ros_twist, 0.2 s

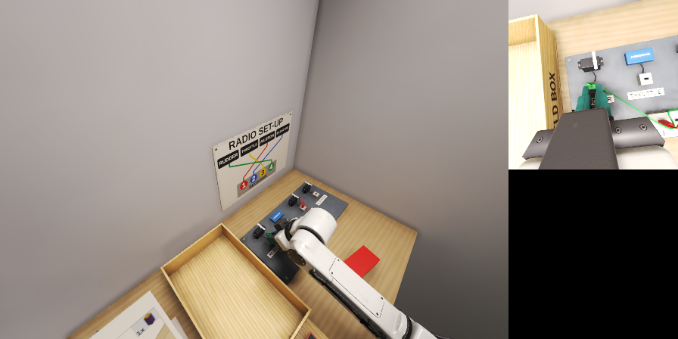R 723 -173 66, 56 1 -83, 3 -100 0, 12. Base. Head -45 38. Camera 504 134 654, 56 -55 -61, -70 -71 0

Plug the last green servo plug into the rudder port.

twist: {linear: {x: 0.010, y: -0.005, z: -0.003}, angular: {x: 0.00, y: 0.00, z: 0.00}}
gripper: {position: 0.000}
cmd_vel: {linear: {x: 0.000, y: 0.000}, angular: {z: 0.00}}
head: {pan: 0.00, tilt: 0.00}
